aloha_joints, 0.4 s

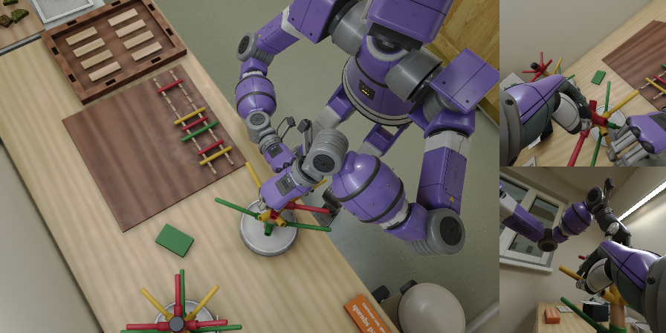R joints 34 31 -41 118 132 -21 -74, 374 84 176, 10 94 -32, 39 26 88, 6, tips 14 37 124, 23 58 125, 6 58 125, -10 43 56. L joints 107 36 -63 113 72 -98 56, 471 63 259, -17 1 -99, -95 26 17, 22, tips 15 -25 124, 23 -61 124, 6 -64 124, -10 -42 56. Torso joints 458. Base. Camera 817 237 1266, -32 -25 -92, -72 69 6
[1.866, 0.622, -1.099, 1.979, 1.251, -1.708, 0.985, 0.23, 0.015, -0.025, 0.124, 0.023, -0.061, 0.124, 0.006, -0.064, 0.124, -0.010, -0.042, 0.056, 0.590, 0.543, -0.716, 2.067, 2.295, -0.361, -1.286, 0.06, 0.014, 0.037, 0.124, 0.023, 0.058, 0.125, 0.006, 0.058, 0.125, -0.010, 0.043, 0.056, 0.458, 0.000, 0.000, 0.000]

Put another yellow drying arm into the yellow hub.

[1.860, 0.624, -1.103, 1.976, 1.252, -1.709, 0.982, 0.08, 0.017, -0.052, 0.115, 0.022, -0.051, 0.121, 0.006, -0.053, 0.120, -0.010, -0.043, 0.056, 0.601, 0.542, -0.712, 2.052, 2.304, -0.376, -1.277, 0.00, 0.017, 0.064, 0.112, 0.021, 0.044, 0.120, 0.005, 0.046, 0.119, -0.010, 0.043, 0.056, 0.458, 0.000, 0.000, 0.000]
